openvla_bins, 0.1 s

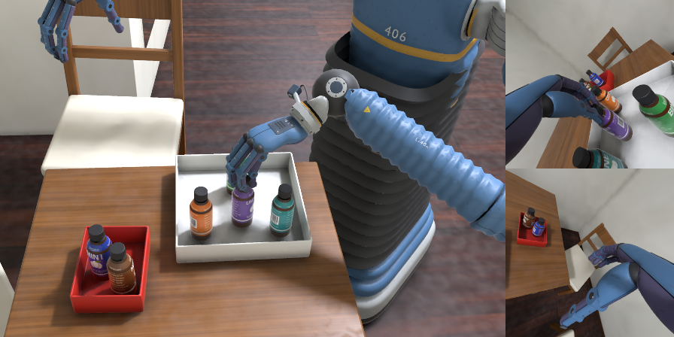R -308 -244 1043, -5 73 68, -63 50 -59, 116, tips 15 -27 139, 23 111 142, 6 111 142, -11 111 137. L -11 22 1051, -36 79 49, 80 -1 61, 20, tips 14 -26 145, 24 -61 142, 6 -61 142, -10 -55 137. Camera 853, 6 -73 -68

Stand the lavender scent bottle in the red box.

128 128 128 128 128 128 255 128 128 128 128 128 128 128 128 128 128 128 128 128 121 122 128 128 128 12 128 128 128 128 128 128 128 128 128 128 128 128
